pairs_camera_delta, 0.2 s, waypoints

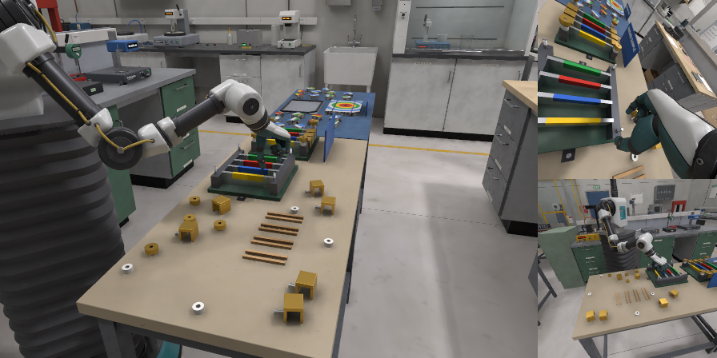R 7 -52 1079, 1 90 44, 72 -31 62, 31, tips 15 15 124, 15 79 126, 6 44 74, -10 40 66, -21 39 60. Base. Camera 1381, -1 -90 -43

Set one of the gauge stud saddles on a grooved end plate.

position x=+11 y=+31 z=-57 rotation rx=-0.2 ry=+9.1 rz=+4.1 grip=-1 thumb thumb_x=+0 thumb_y=+1 thumb_z=+0 index index_x=+0 index_y=-1 index_z=+0 middle middle_x=+0 middle_y=+0 middle_z=-1 ring ring_x=-1 ring_y=+0 ring_z=+0 little little_x=+0 little_y=+0 little_z=+0 | base forward=+0 left=+0 turn_left=+0.0
